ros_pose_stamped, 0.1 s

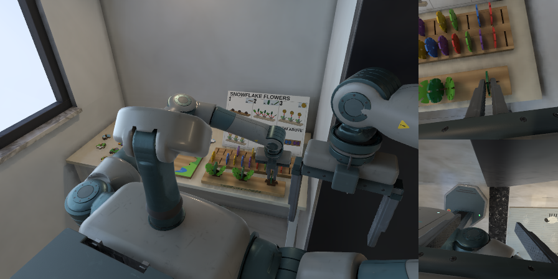R 185 -278 421, 0 0 -100, 0 -100 0, 128. L 679 -53 80, 33 6 -94, 15 -99 -1, 12. Base. Camera -216 -247 845, 74 40 -54, 44 -89 -5
right_pose: {position: {x: 0.1851, y: -0.2778, z: 0.4211}, orientation: {x: -1.000, y: 0.000, z: 0.001, w: 0.001}}
right_gripper: {position: 0.1280}
left_pose: {position: {x: 0.6788, y: -0.0531, z: 0.0805}, orientation: {x: -0.983, y: -0.074, z: -0.170, w: 0.017}}
left_gripper: {position: 0.0124}
base: {forward: 0.0000, left: 0.0000, turn_left: 0.000}

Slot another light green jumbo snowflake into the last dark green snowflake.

right_pose: {position: {x: 0.1855, y: -0.2777, z: 0.4209}, orientation: {x: -1.000, y: 0.000, z: 0.002, w: 0.000}}
left_pose: {position: {x: 0.6795, y: -0.0529, z: 0.0999}, orientation: {x: -0.983, y: -0.074, z: -0.170, w: 0.017}}
base: {forward: -0.0001, left: 0.0001, turn_left: 0.000}
